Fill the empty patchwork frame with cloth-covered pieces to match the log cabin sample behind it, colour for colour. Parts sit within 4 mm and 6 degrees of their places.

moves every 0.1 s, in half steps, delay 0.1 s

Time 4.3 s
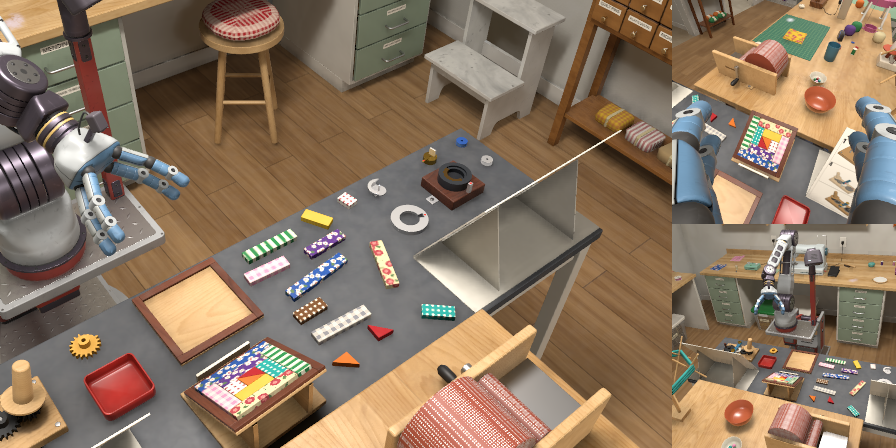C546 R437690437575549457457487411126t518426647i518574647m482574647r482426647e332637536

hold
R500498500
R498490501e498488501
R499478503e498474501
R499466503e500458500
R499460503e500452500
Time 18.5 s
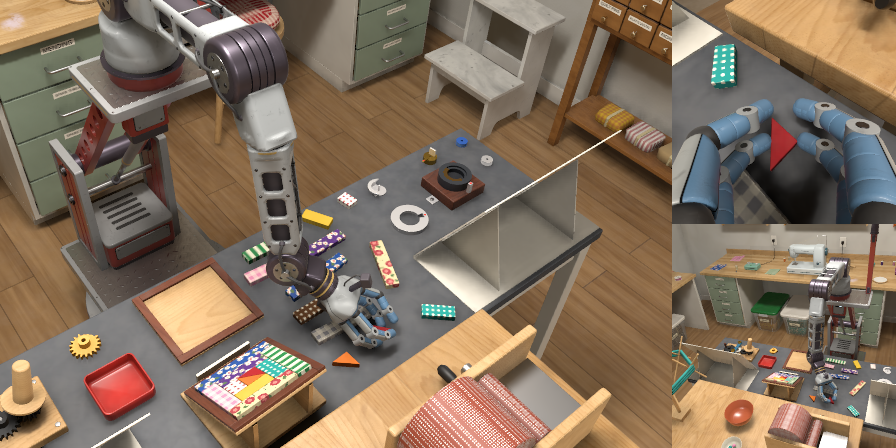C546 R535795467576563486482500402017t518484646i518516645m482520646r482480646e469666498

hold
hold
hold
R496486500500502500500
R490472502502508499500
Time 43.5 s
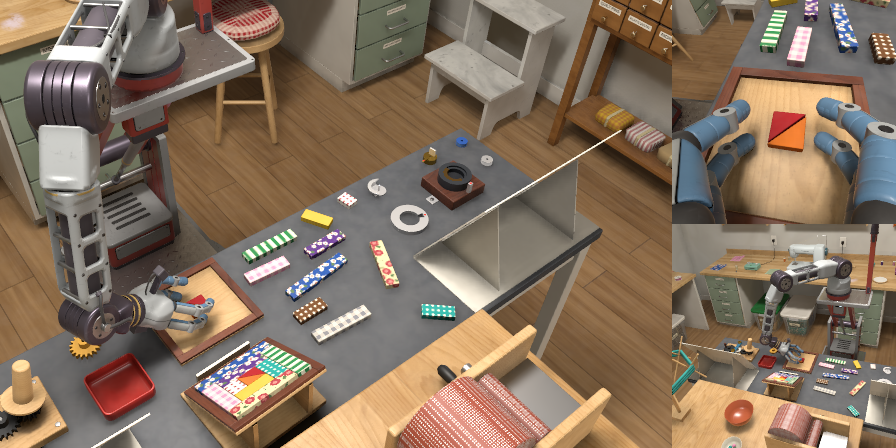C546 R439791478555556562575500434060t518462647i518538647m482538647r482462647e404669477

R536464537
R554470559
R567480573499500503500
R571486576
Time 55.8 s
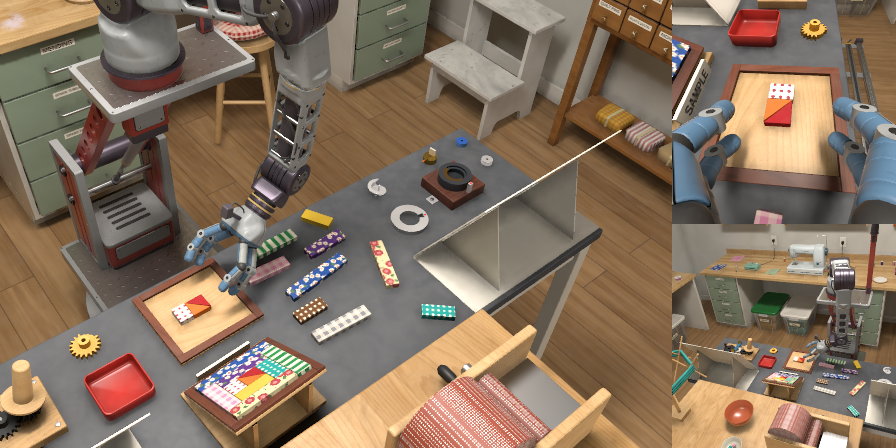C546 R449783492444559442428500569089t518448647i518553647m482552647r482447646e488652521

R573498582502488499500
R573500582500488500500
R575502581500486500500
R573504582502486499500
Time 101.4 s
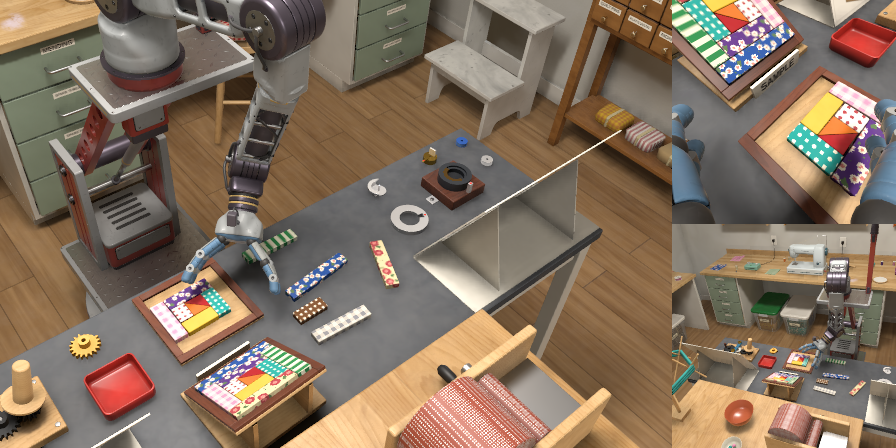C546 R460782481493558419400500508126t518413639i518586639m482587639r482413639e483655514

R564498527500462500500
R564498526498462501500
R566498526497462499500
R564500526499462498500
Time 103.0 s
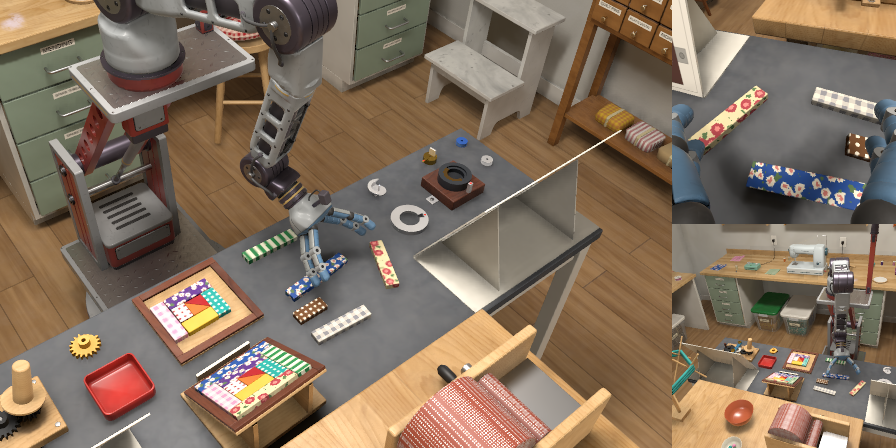C546 R516783505570557457449499414126t518413639i518587639m482587639r482413639e488655520

R549504518500462500500
R547504517502462499500
R544504516502462499500
R539506514500462500500
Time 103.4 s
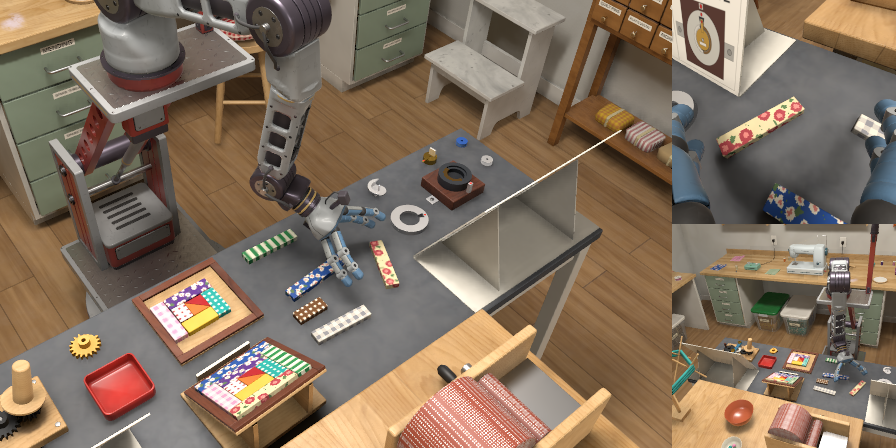C546 R527784509579557478474500403126t518413639i518587639m482587639r482413639e485654517

R535506511500462500500
R531506511500462500500
R526506510502462499500
R520506506502464499500
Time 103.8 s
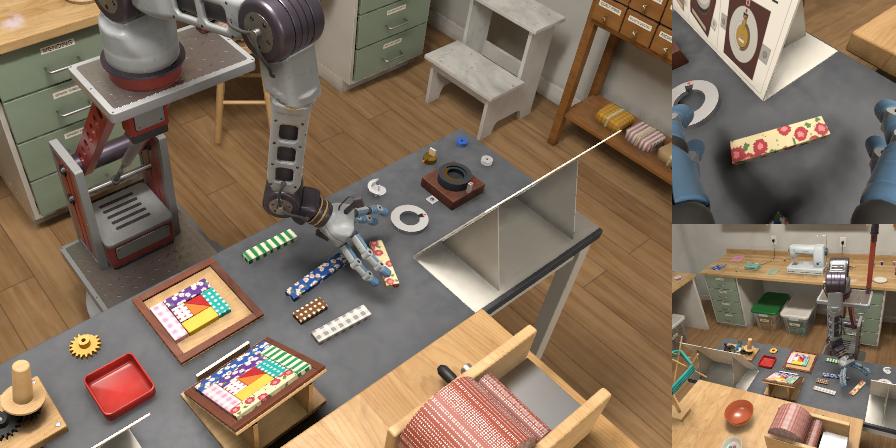C546 R535785513582557501502499400126t518413639i518587639m482587639r482413639e482655513

R515508504500466500500
R508510503500474500500
R504508500500482500500
R502504499
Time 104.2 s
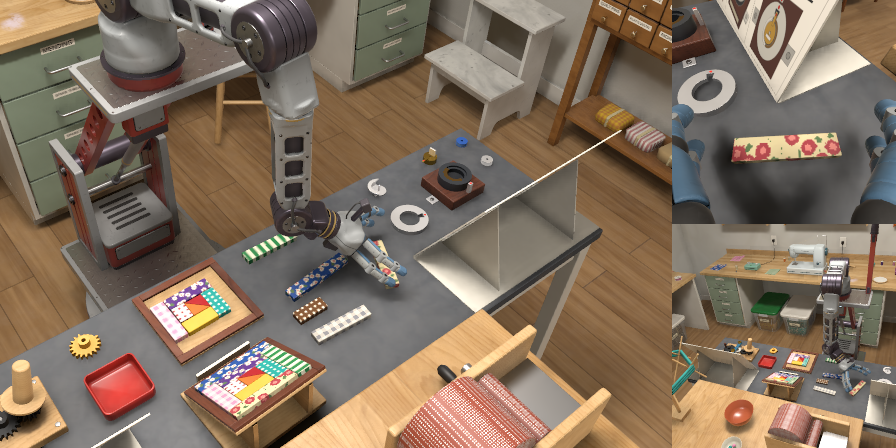C546 R537787514580556519524499403126t518413639i518587639m482587639r482413639e480658510

hold
hold
R502514499502500499500t500502502i500498502m500498502r500503502
R504526498t500506504i500494504m500494504r500507504
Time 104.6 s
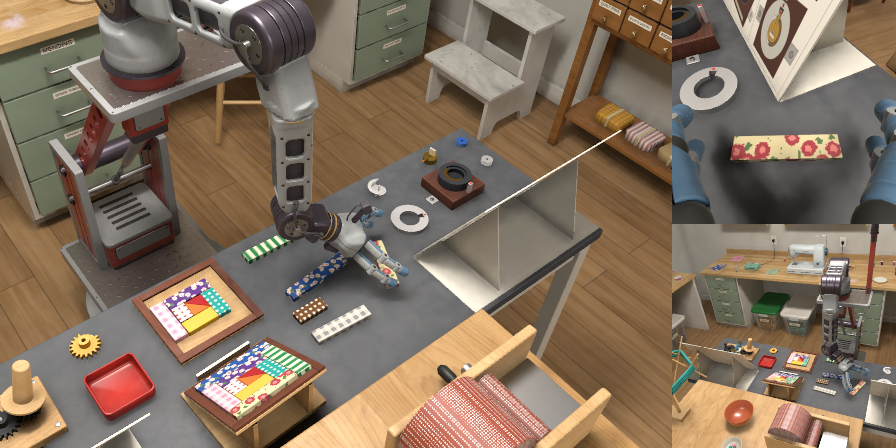C546 R538788514580556521526499403126t518414639i518586639m482587639r482413639e479658509

R502530499t500509506i500491506m500491506r500510506
R500524500t500510506i500489506m500489506r500511506
R500518500t500510504i500488504m500489504r500511504
Rt500508501i500493502m500494502r500504502
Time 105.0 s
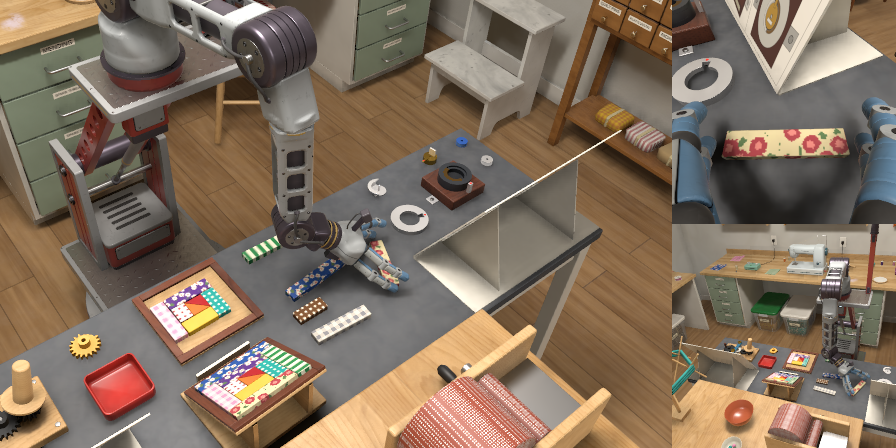C546 R538794514580556522526500403126t518424646i518577645m482577645r482424645e480664508

R502504499t500505500i500496501m500497501r500503501
Rt500498499i500498501m500497501r500503501
R500500500i500492502m500491502r500510502
R497496499t500503502i500485503m500484503r500516503
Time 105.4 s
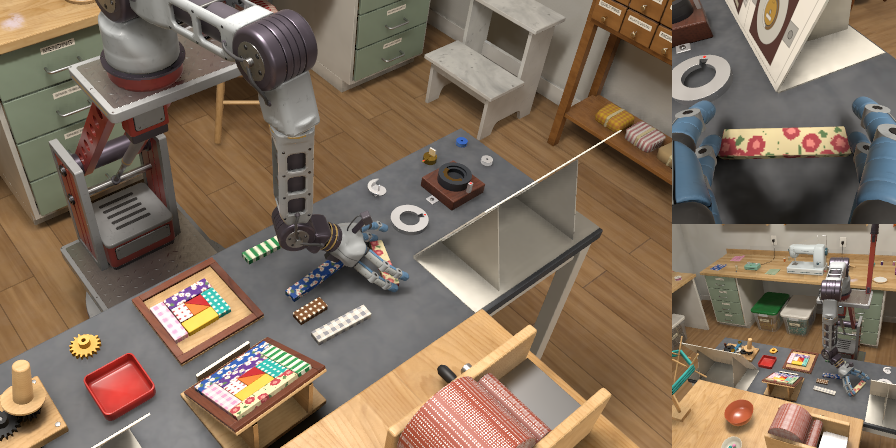C546 R538794514580556521526500403126t518429646i518570647m482571647r482429647e480665508

R492482497500502500500t500506503i500485502m500484502r500516502
R483466490500506500500
R456460475500518500500t500498499i500511497m500500501r500499500
R428466461500530500500t500498498m500500501r500500501
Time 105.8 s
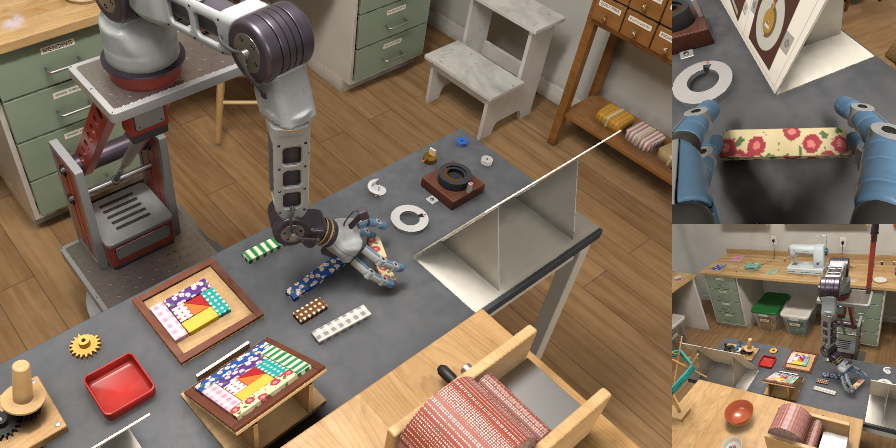C546 R535790512581556518522500403106t518433649i518555649m482570646r482430646e479661508

R412474453500532500500
R408482449500532500500i500505499m500498500r500502501
R405488448500530500500
R404490450500528500500
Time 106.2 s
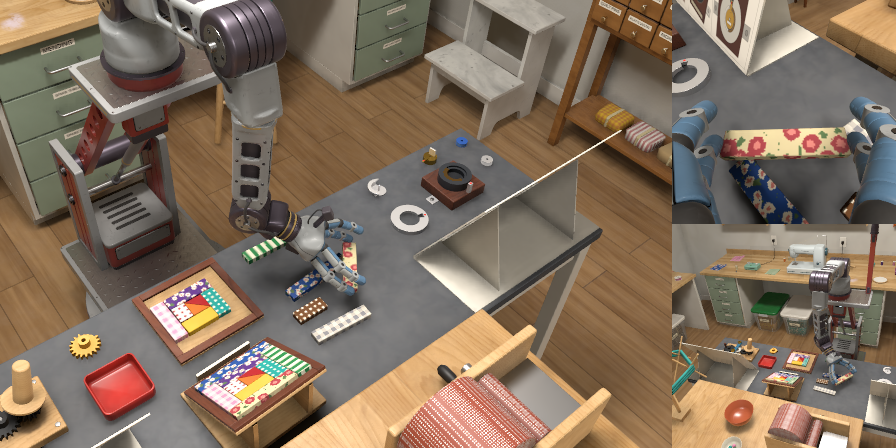C546 R516784502583556499499500400122t518431647i518569647m482571646r482429646e468655500

R405494448500528500500m500497501r500503500
R405496448500528500500
R405498448500528500500
R403498449500528500500m500496501
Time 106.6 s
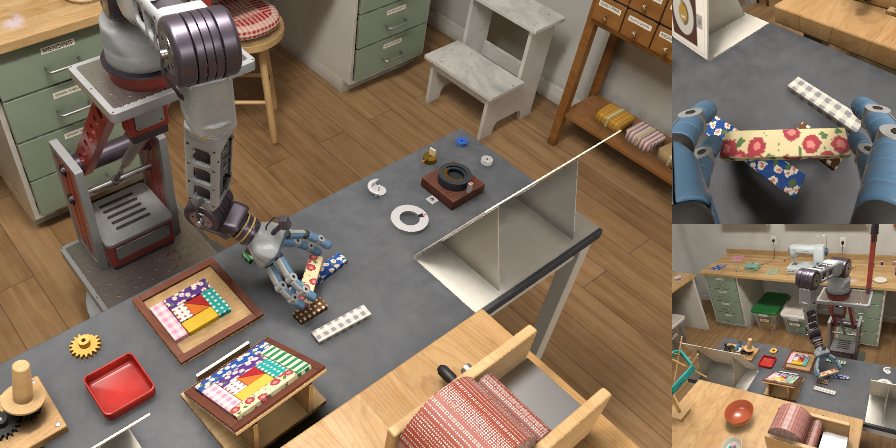C546 R496783490581556482478500402123t518431647i518569647m482571646r482429646e453654491

R403500449500528500500m500495502r500504502
R405500448500530500500
R406502450500530500500m500495502r500505502
R406504450500532500500
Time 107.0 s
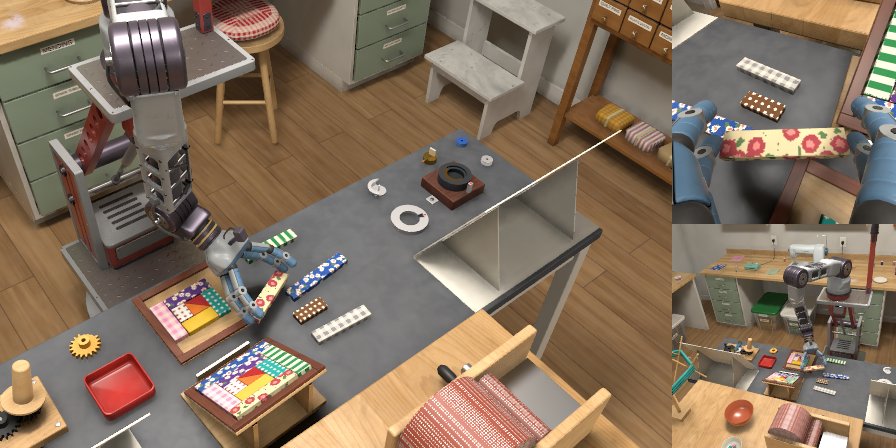C546 R475783478575556465458500409123t518431647i518569647m482571646r482429646e435655483

R408506449500534500500r500506502
R414508453500536500500m500495502
R426510460500536500500
R445512469501534502500m500494501
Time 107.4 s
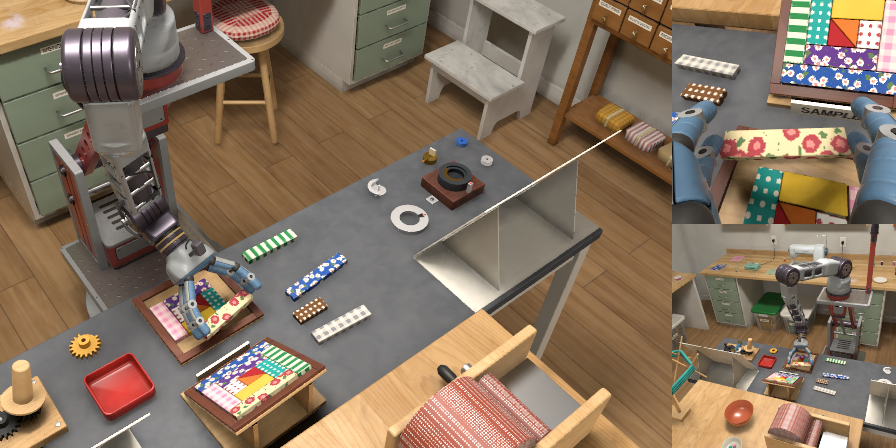C546 R456784467564556448436501423123t518431647i518569647m482571647r482429646e419657480

R469514483501528502500m500493501r500506501
R486512493500518500500
R495508498500510500500r500507502
Rm500493502
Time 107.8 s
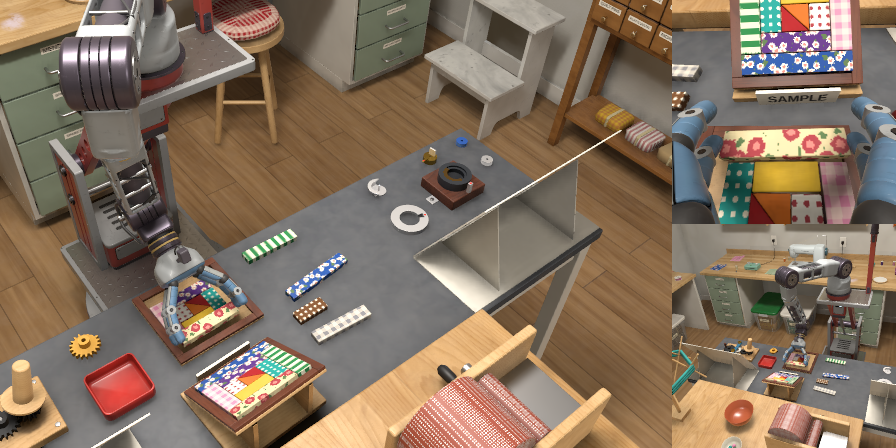C546 R449787463554556438424501435123t518431647i518569647m482570646r482429646e418660479

Rr500508502
hold
Rr500508502
Rm500492502
R504502498m500492503r500508503
R505504498
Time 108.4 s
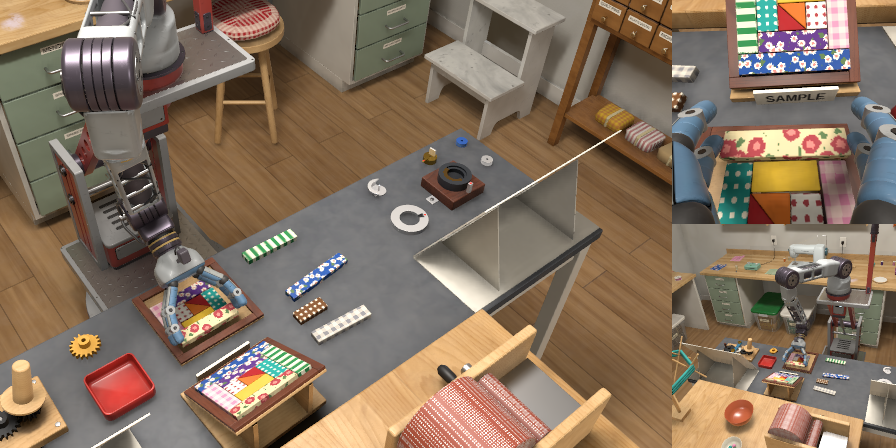C546 R449787463553556437423501436123t518431647i518569647m482570646r482430646e419660479

R505506498r500509503
R502510499m500491502
R499510503
R497506503r500509502
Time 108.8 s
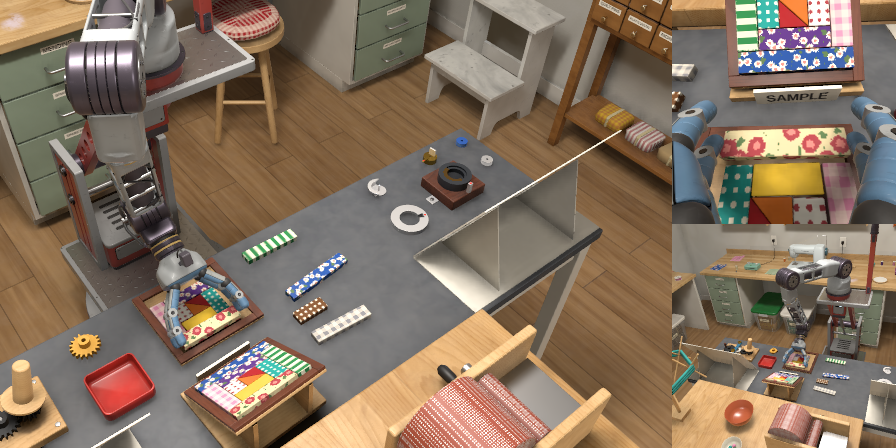C546 R450789463554556437424501436123t518431647i518569647m482570646r482430647e420661479

R497504503m500491503
R499508503r500510502
R500510500
R499512498m500490503
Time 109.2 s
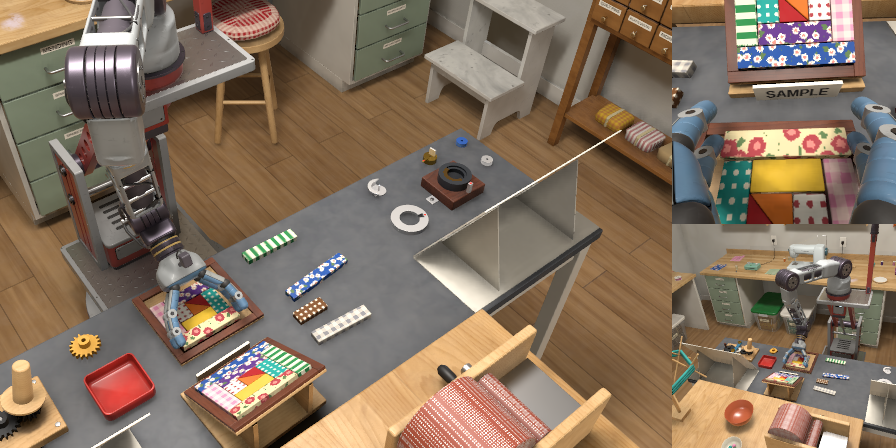C546 R450790464554556437424501436123t518431647i518569647m482571646r482430646e419663478

R499510498m500489503
hold
R500500500
Rr500510503
Rm500488503
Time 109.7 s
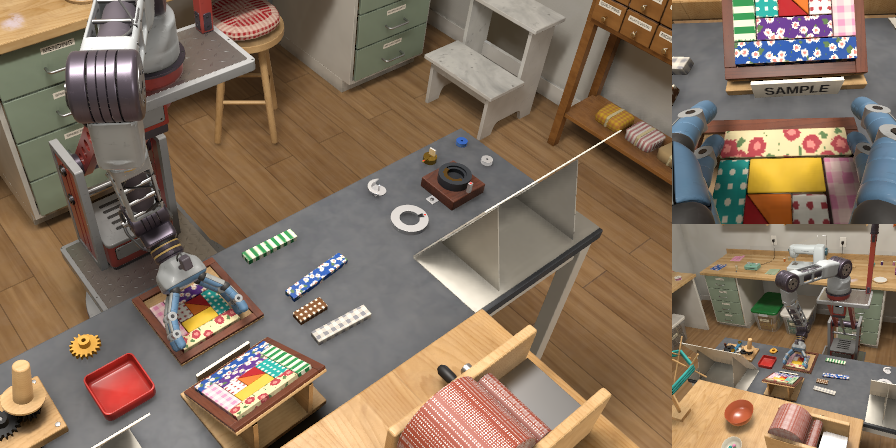C546 R450792463553556437424501436123t518431647i518569647m482571646r482430646e419665478

Rt500496500i500504500m500492503r500506503
R500498500t500493498i500507498m500497502r500501502
Rt500490497i500509497m500502500r500497500
R500498500t500490495i500510495m500508497r500492497
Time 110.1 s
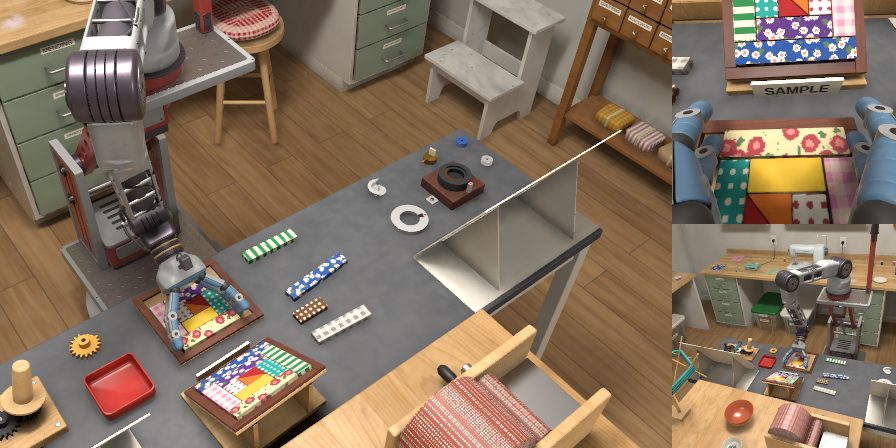C546 R450791463553556437424501436126t518426646i518574646m482571647r482428647e419665478

R500498500t500489494i500511494m500514493r500486493
R500496500t500493495i500508495m500513493r500487493
R502486504m500509494
R505470511r500496497
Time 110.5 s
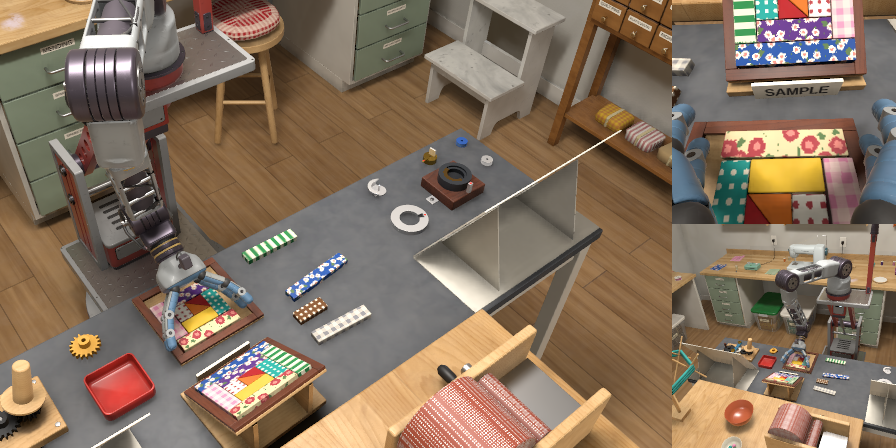C546 R450791463553556437424501436126t518414639i518586640m482583641r482416641e419664478

R514462533497502499500
R528462564494502496500
R538472591492502492500m500501500
R542486602490502491500
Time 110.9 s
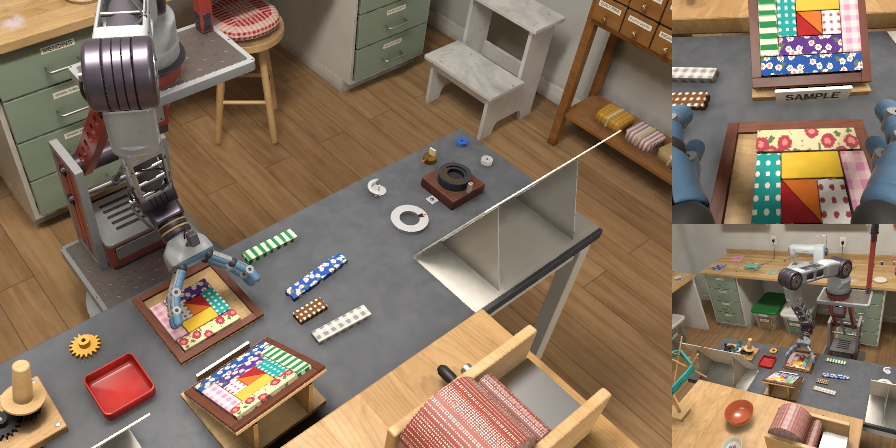C546 R454783473554554435423501436126t518413638i518587639m482586639r482413639e425660480

R545496603490500491500
R544500605493500494500
R545502603497502499500
R547508597503502503500
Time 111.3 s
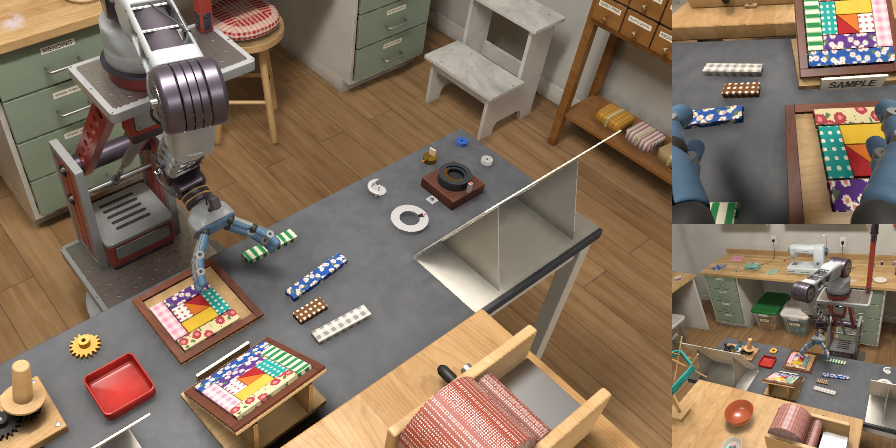C546 R463781495556548432422501437126t518413638i518587639m482587639r482413639e448673485

R545510594507502506500
R544514590513502510500
R540518581515502513500
R528522558511502510500
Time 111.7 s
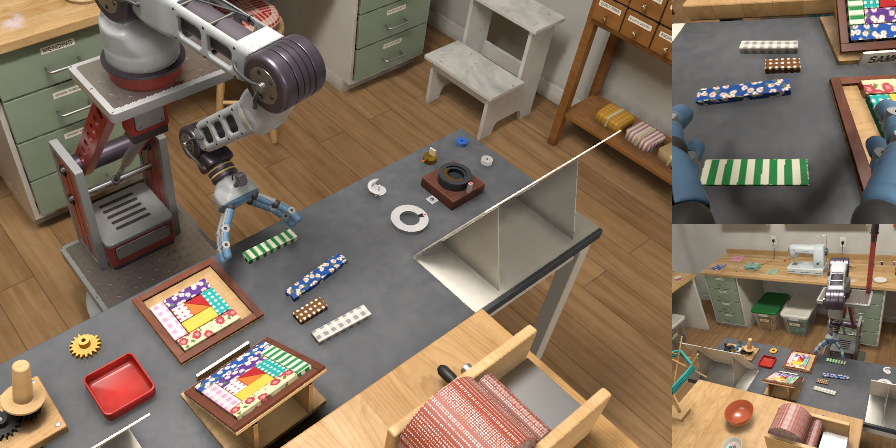C546 R472784515552556436422501437126t518413638i518587639m482587639r482413639e484679511

R517522534508502508500
R508514514
hold
hold
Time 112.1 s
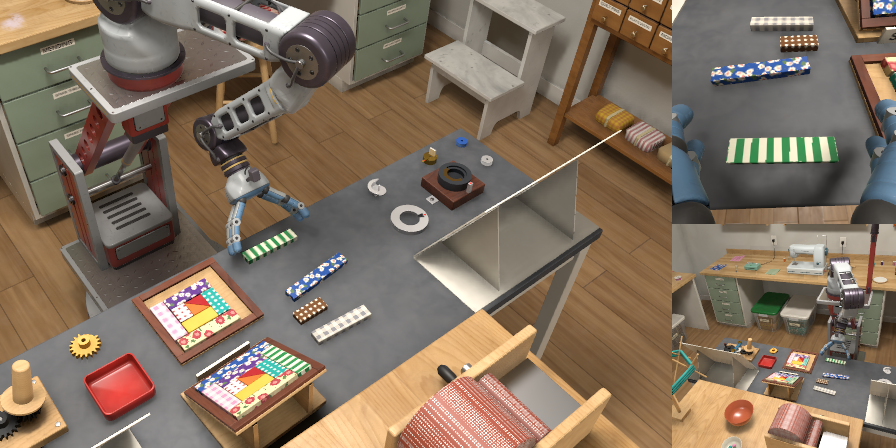C546 R475788521549561438421500438126t518413638i518587639m482587639r482413639e497678529

R501514502i500498501m500499501r500502501
R501526506t500504503i500495503m500495503r500505503
R502530505t500507505i500492505m500492505r500508505
R502524504t500510506i500490506m500490506r500510506
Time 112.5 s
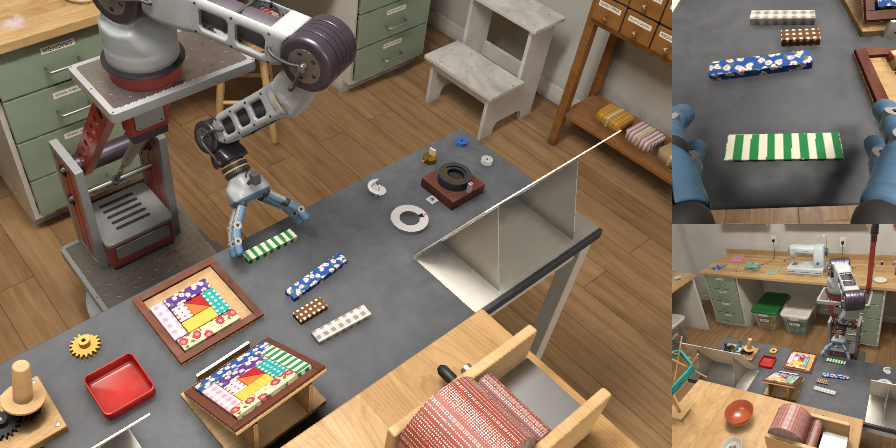C546 R475791522549561438421500438126t518415640i518584641m482584640r482416640e498680530

R500516500t500511505i500489505m500489505r500511505
R500508500t500509503i500490503m500489503r500510503
R500504500t500506502i500497502m500497502r500503502
Rt500504501i500497501m500498501r500502501
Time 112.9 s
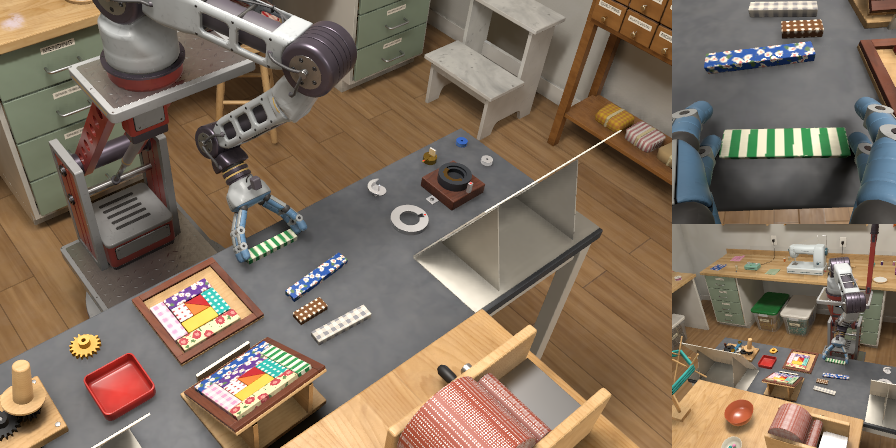C546 R475794522549561438421500438126t518428646i518571646m482572646r482428646e498684531

Rt500494498i500494502m500493502r500506502
R498496501t500499501i500487503m500486503r500514503
R497482497500504500500t500503501i500484502m500483502r500517502
R497468493500508500500t500506502
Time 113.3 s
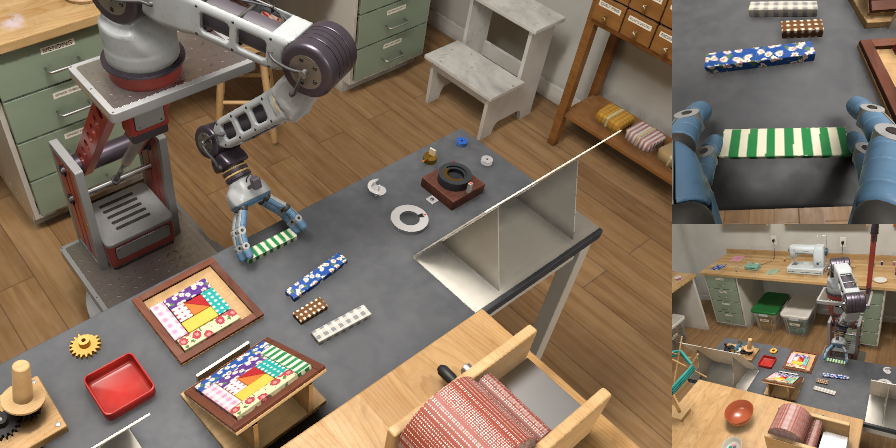C546 R475794522548561438421500439120t518427647i518563649m482570647r482430647e498684531

R494464487502520499500
R490468478502532499500t500497499i500514498m500499501r500501501
R487476471500538500500t500499499i500515497
R483482466498540501500
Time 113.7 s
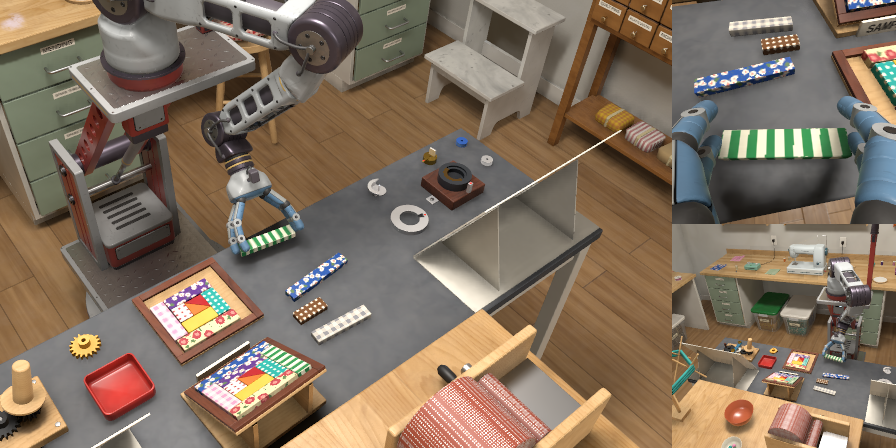C546 R473787518538562431412501453116t518430647i518562649m482571646r482429646e501674536

R482484464500540500500r500503501
R481488462501540502500
R480490461501540502500m500496502r500504502
R480492461500540500500
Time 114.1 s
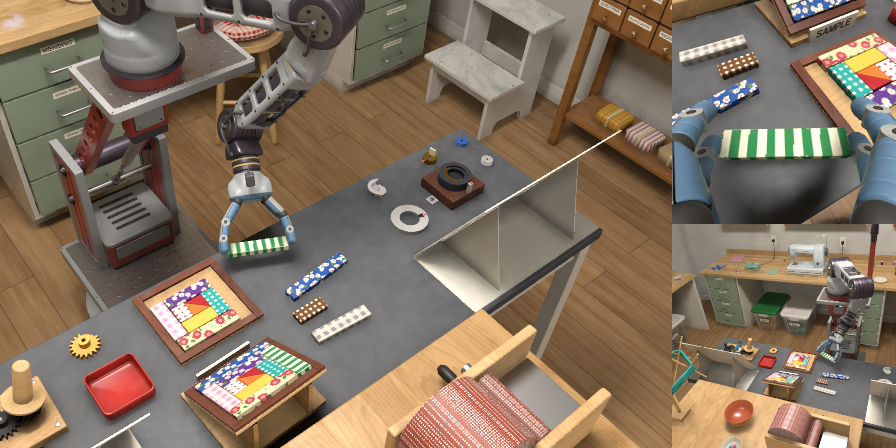C546 R468784510516562423402500480123t518431647i518569646m482572646r482429646e501664539

R480494459500542500500r500505502
R479496457500540500500m500496501
R480498459501540502500m500495501r500505501
R480500461501540502500
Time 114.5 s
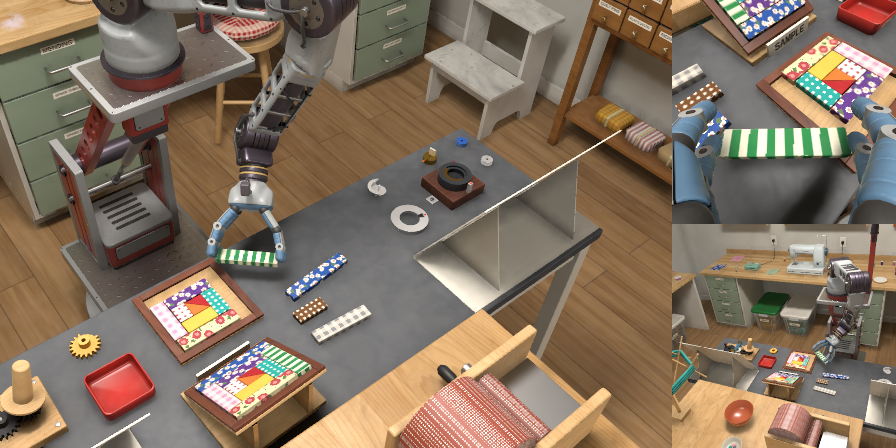C546 R463783501493562422400501510123t518431647i518569646m482571647r482429647e498656535

R483500462500540500500m500494501r500506501
R481502462500538500500
R484502463500538500500
R485504465500540500500m500493502
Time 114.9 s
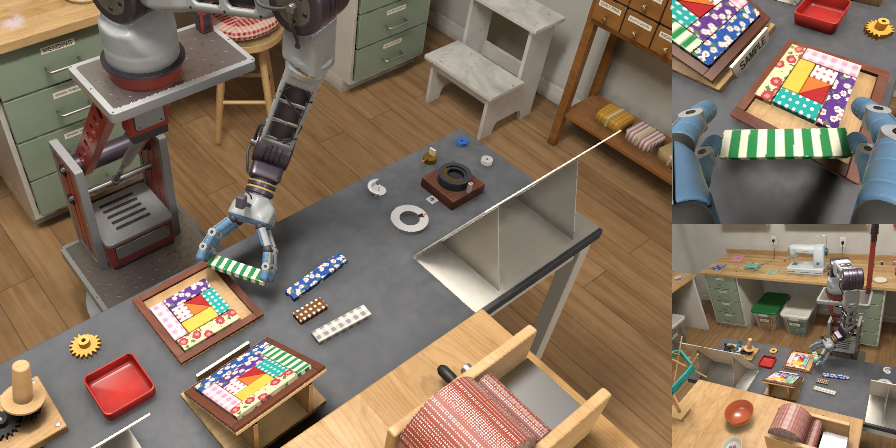C546 R458783493470562427407500538123t518431647i518569646m482571646r482429646e493652530

R486506469500540500500r500507502
R486508473500538500500
R489510479500538500500m500492502
R493512484501536502500
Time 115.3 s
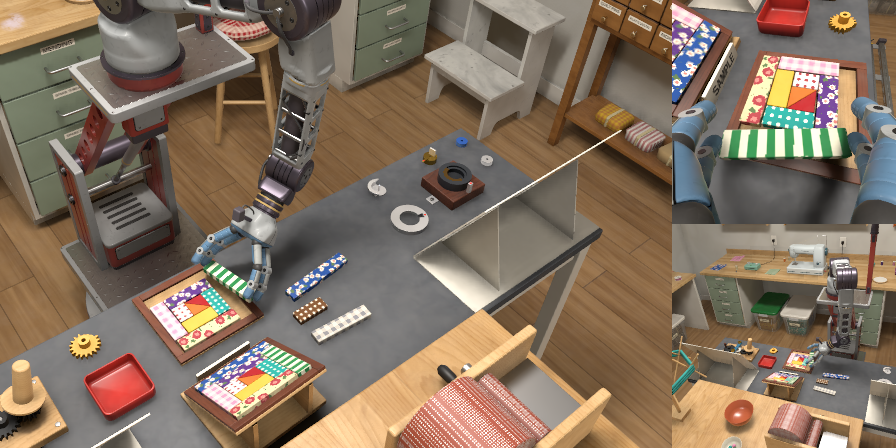C546 R455784487451562439422501563123t518431647i518569646m482571646r482429646e489651524

R498512490501528502500m500492503r500508502
R498510496500518500500m500492503
R500506500
R500502500500502500500m500491503
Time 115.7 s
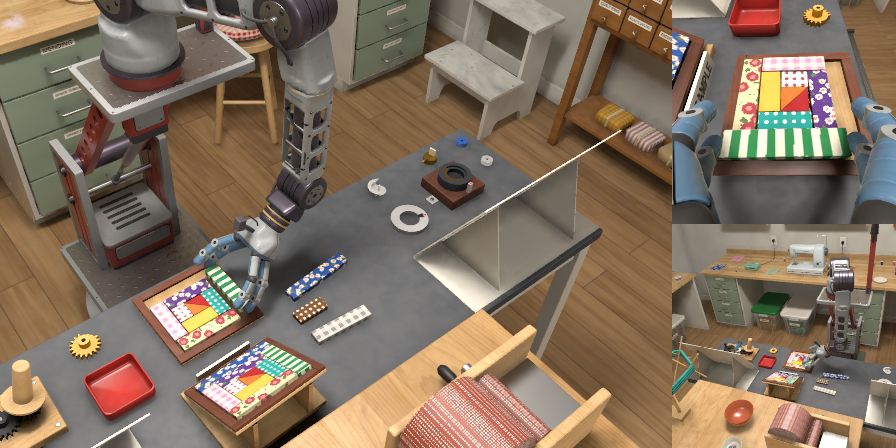C546 R454787486440562449435500576123t518431647i518569646m482571646r482430646e488653520

Rr500508503
Rm500490503r500509503
R501502502
R501506502
R501512502503502501500m500490502r500510503
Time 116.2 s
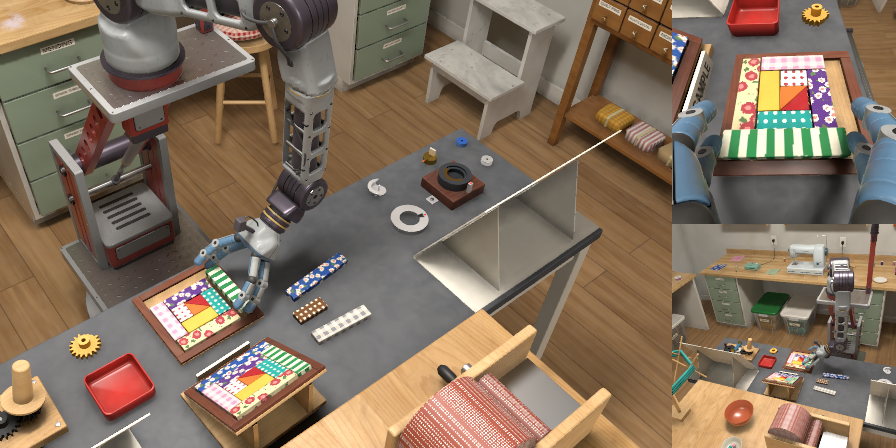C546 R454787486440562449435500576123t518431647i518569646m482570647r482429646e488654520

R500514500
R499512498500500500500r500511503
R497508497
R494504496
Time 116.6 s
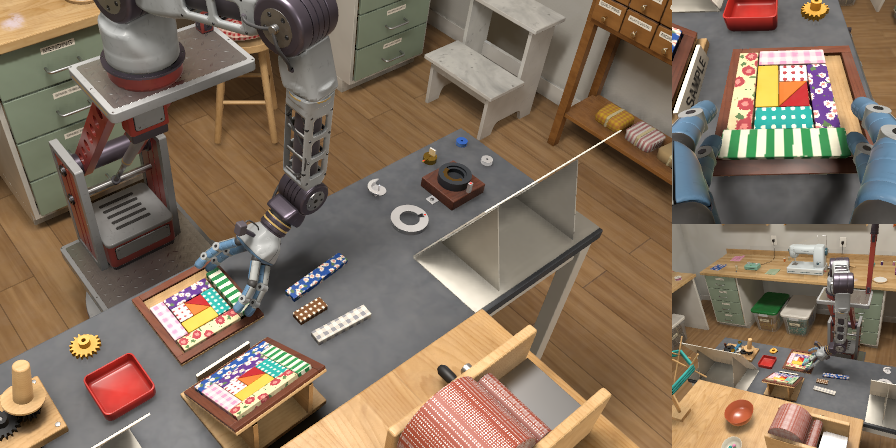C546 R454790486439562450436499577123t518431647i518569646m482570646r482429646e488656520

R495506498r500512503
R497508499m500490503
R502508499r500512503
R502506499m500489503r500512503
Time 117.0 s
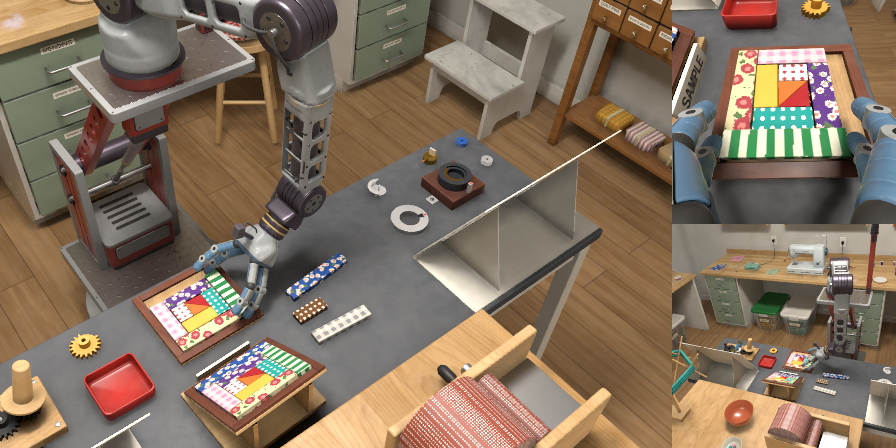C546 R453791485439562450436499577123t518431647i518569646m482570646r482430646e488658519

R502504499r500512503
Rm500488503
Rr500513503
hold
Rt500498500i500502501m500489504r500511504
Rt500495500i500505500m500493504r500506504
R500498500t500492497i500508498m500498502r500501502
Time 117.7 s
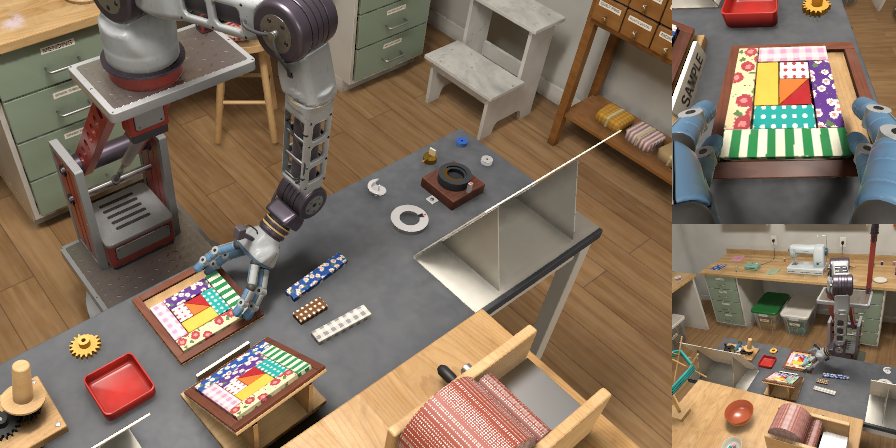C546 R453792485439562450436499577126t518429647i518571647m482571646r482430647e488659519

Rt500490496i500509496m500503499r500496499
R499498498t500489494i500511494m500509495r500491495
R500498500t500489493i500511492m500515491r500485491
R500494500t500489492i500512492m500518489r500483489
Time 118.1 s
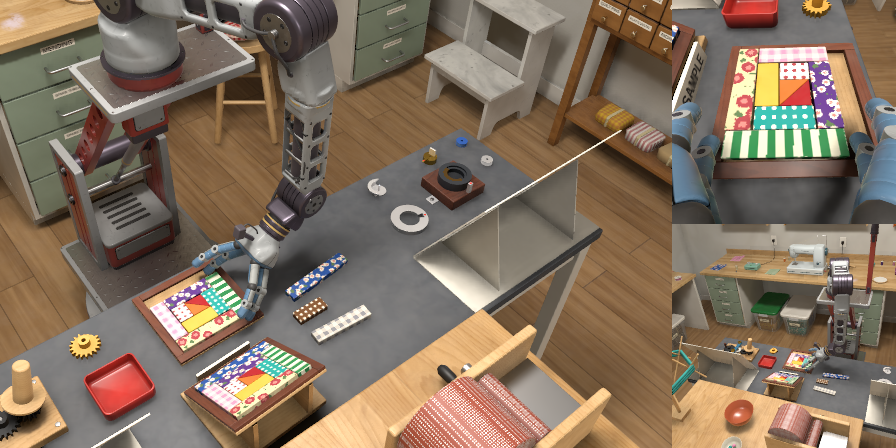C546 R453791485439562450436499577126t518417642i518582642m482576645r482424645e488658519

R503480501500496500500t500489491i500512491m500517489r500483489
R508468503500492500500t500491492i500511493m500513492r500486492
R516468506500480500500m500508495r500491495
R526474508500468500500
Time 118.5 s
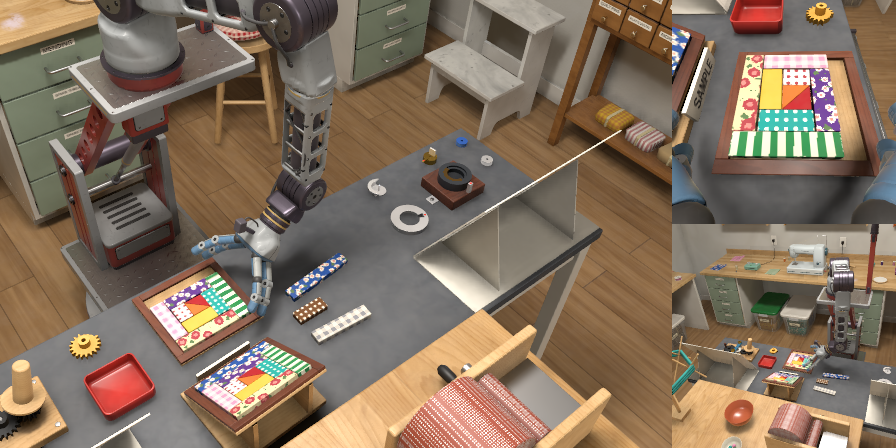C546 R455786485442562447432499574126t518404631i518596633m482596633r482403633e488654520

R533480512500462500500
R538486512498462501500
R541492513498462501500
R543494514500460500500
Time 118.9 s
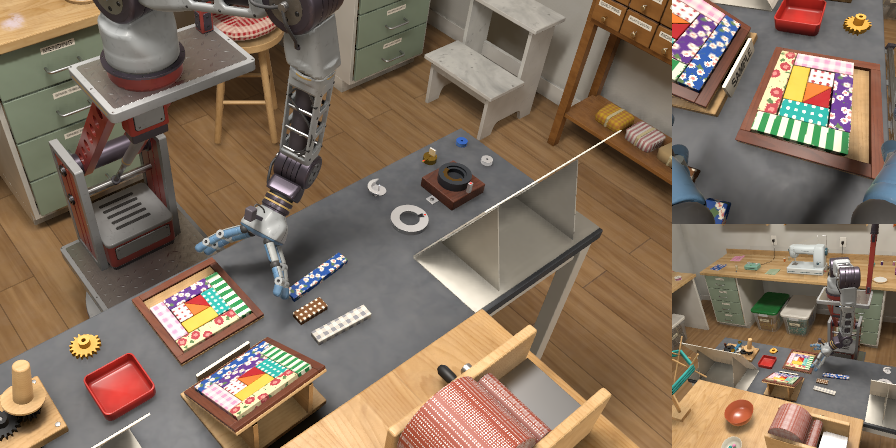C546 R462783487458561433415499552126t518402630i518598631m482598631r482401632e491650526

R544496516500460500500
R547498517500462500500
R547500517500462500500
R547500517497460499500
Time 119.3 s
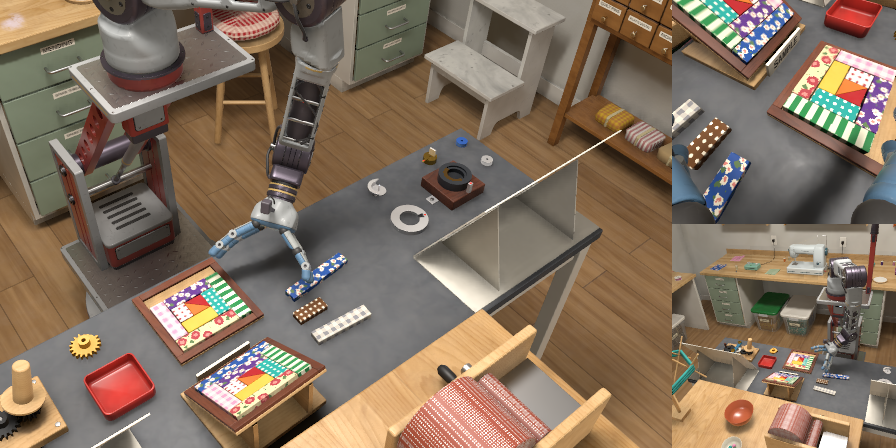C546 R473782491479562424403499526126t518402630i518598631m482598631r482401632e494649532

R547502517499460498500
R547504517500462500500
R546504515500462500500
R544506516499460498500
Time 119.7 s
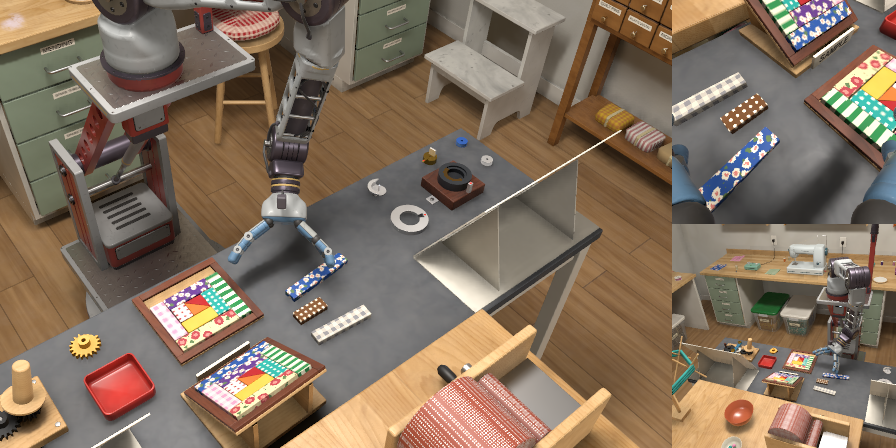C546 R484783494502561421400499497126t518402630i518598631m482598631r482401632e497651536

R541506515499460498500
R541508513500460500500
R538508512500462500500
R535510511499462498500
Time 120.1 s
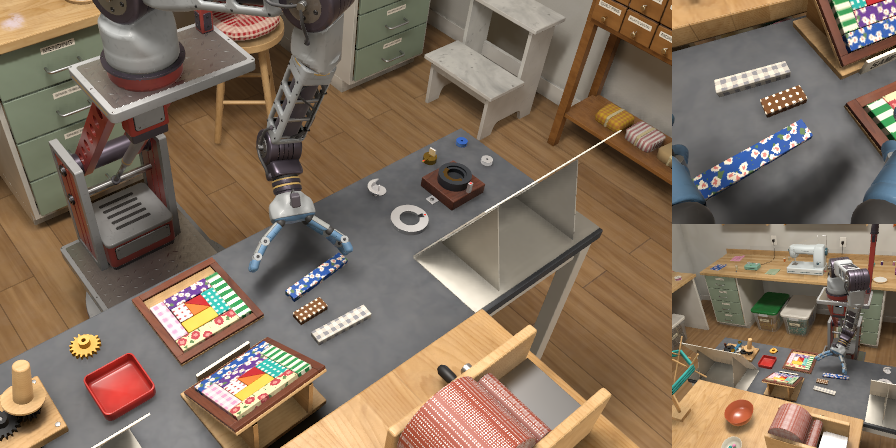C546 R493784497525561425405499468126t518402630i518598631m482598631r482401632e497653535

R532510512499460498500
R526510510500460500500
R520512506500460500500
R517514504499464498500
